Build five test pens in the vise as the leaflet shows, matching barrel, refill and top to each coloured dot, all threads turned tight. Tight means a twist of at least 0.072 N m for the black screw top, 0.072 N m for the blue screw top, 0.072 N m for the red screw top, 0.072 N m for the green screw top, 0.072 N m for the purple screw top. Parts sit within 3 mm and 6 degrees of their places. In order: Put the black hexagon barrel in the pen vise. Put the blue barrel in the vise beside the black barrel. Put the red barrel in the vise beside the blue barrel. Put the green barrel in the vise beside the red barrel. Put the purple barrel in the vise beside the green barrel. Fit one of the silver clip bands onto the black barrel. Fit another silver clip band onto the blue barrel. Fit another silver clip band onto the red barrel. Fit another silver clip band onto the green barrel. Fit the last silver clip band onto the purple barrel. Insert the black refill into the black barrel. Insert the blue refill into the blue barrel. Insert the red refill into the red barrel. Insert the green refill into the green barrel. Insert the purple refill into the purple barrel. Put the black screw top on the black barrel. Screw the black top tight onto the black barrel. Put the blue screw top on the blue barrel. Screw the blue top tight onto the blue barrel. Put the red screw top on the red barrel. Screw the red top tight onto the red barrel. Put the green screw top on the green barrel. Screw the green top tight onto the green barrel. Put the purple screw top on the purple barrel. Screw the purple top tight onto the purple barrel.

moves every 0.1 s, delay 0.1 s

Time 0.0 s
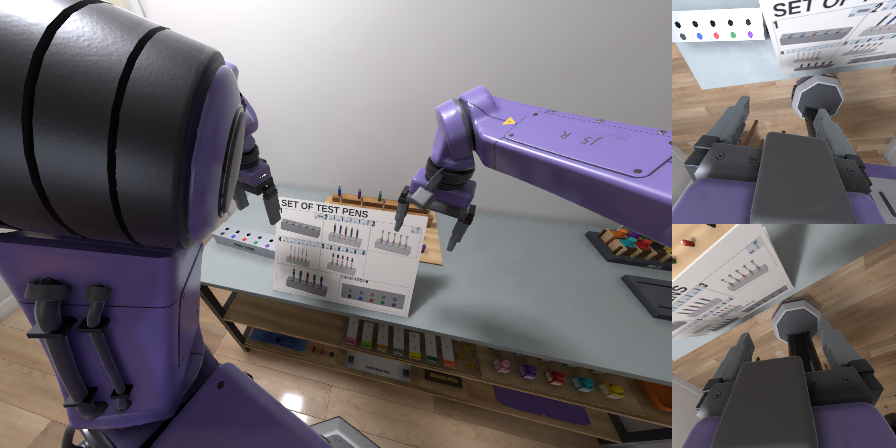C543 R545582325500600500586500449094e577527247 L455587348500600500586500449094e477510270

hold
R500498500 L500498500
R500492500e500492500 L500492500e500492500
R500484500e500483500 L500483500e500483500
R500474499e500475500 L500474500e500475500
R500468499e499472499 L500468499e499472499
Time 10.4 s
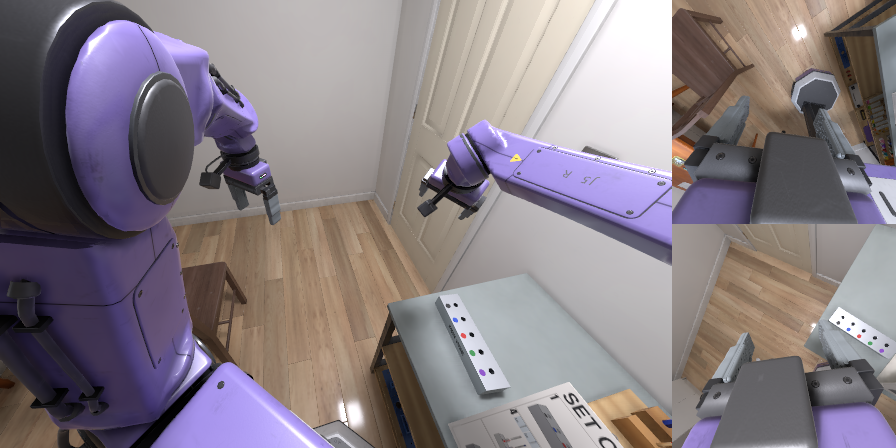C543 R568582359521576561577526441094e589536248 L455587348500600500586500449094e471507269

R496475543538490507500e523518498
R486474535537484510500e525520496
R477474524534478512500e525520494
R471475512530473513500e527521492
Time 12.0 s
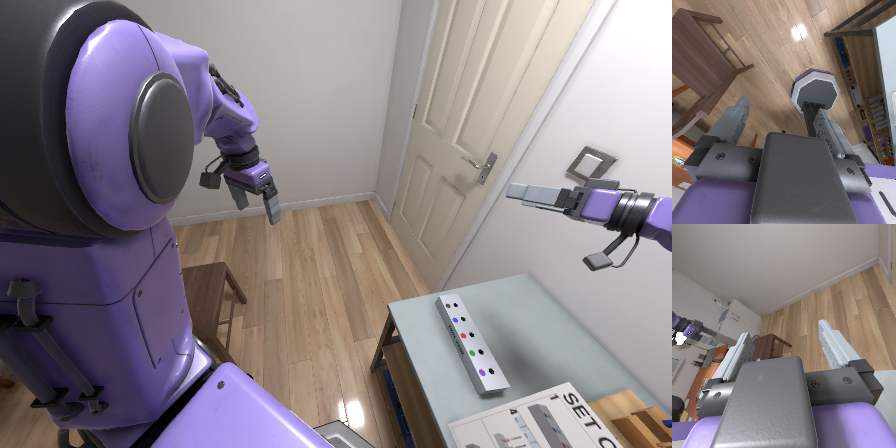C543 R607571335450536578583546532094e626559206 L455587348500600500586500449094e471507270

R647545402477532491500e505523432
R642544391476536492500e499524434
R635542379476539492500e493523436
R624539370476542492500e489522441
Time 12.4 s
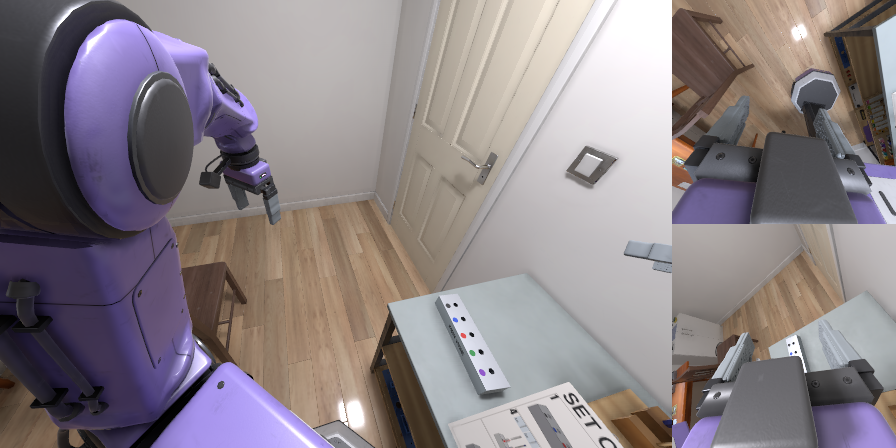C543 R656585303484560578591540488094e627568183 L455587348500600500586500449094e471507269

R611536365477543493500
R595532364478543495500
R579529367480541496500
R563526373482539497500
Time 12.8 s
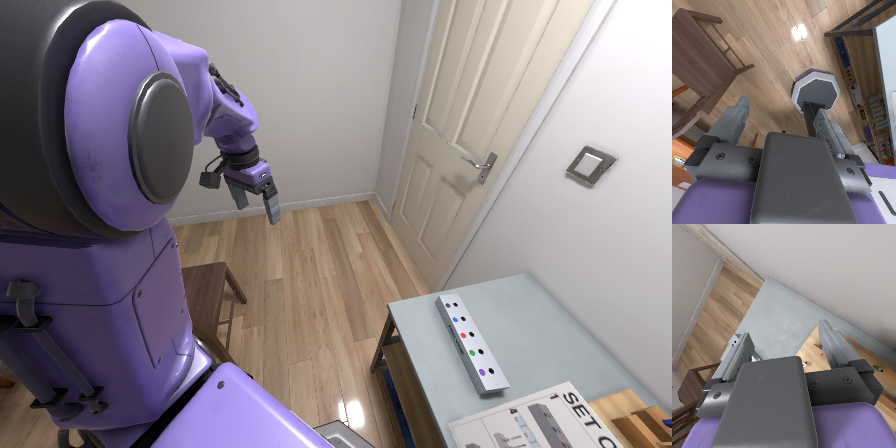C543 R692597259522578559575524439094e622575167 L455587348500600500586500449094e471507270

R549523382484536497500
R536520393486533498500
R526517406488529498500
R517514420490525499500
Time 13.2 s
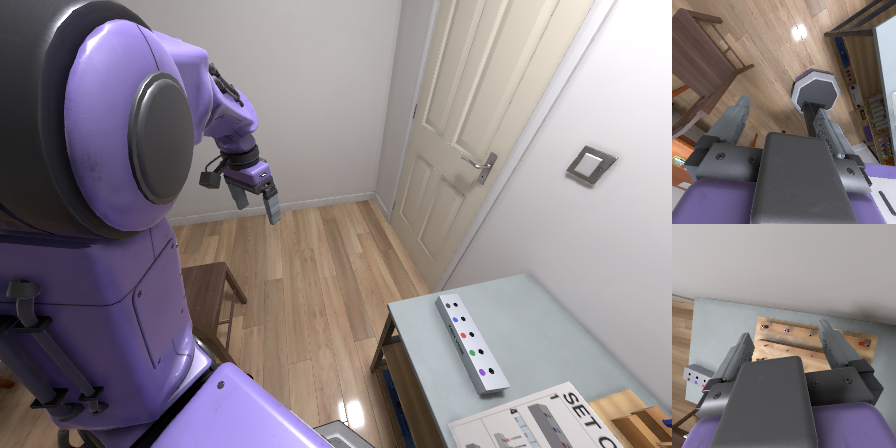C543 R708605220543585531545509411094e617581157 L455587348500600500586500449094e471507270

R511511436492520499500
R507508452494515500500
R504505470496509500500
R502502484
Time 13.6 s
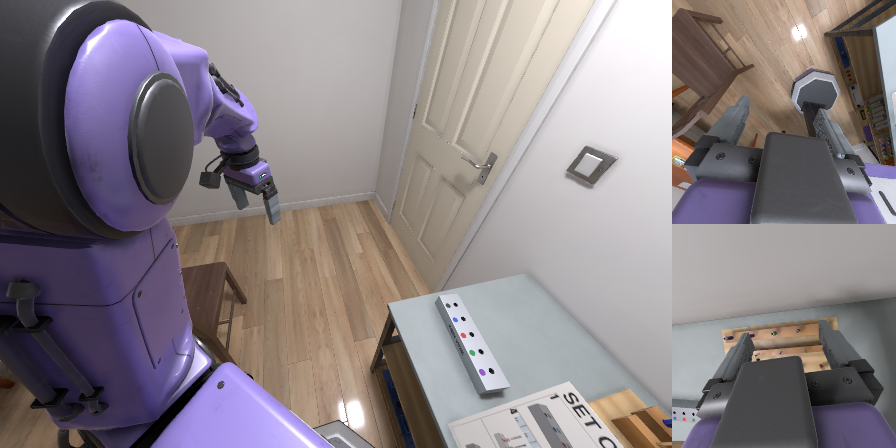C543 R712609199548587513524501403094e614584154 L455587348500600500586500449094e471507270

hold
hold
hold
R500514500500500499460
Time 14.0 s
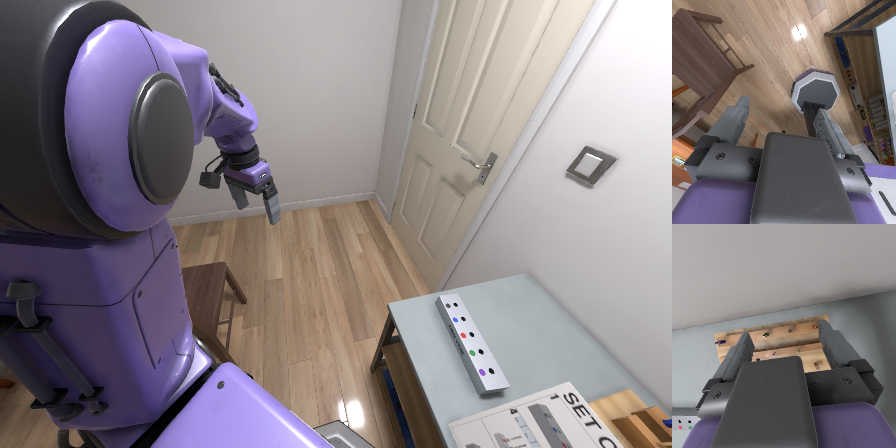C543 R712609197548587511522500402094e614584153 L455587348500600500586500449094e471507269

R500530500500500499460
R500550500500500500460
R500561500500500500470
R500568500
